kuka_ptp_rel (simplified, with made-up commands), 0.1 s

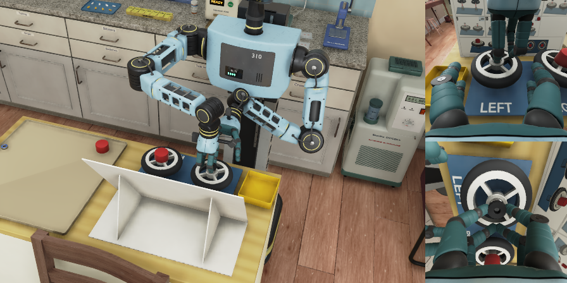R joints 88 20 -88 91 -92 91 -112, 462 -24 103, 0 0 -100, 100 7 0, 21, tips 18 -17 130, 19 20 131, -19 5 126, -19 -5 126. L joints 17 14 -77 130 -47 -98 153, 387 -5 108, 93 -1 -37, -1 -100 0, 112, tips 19 66 131, 19 -66 131, -19 -66 131, -19 66 131. Torso joints 689. Base. Camera 1495 290 1112, -73 -21 -64, -31 95 4

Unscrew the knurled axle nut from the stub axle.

R: PTP_REL {A1 0.01, A2 -0.18, A3 0.00, A4 -0.30, A5 -0.14, A6 -0.30, A7 -6.89}
R: GRIP(5.8)
R: SET_index({index_x 0.0, index_y 1.0, index_z 1.0})
R: SET_middle({middle_x 0.0, middle_y 1.0, middle_z 0.5})
R: SET_ring({ring_x 0.0, ring_y -1.0, ring_z 1.0})
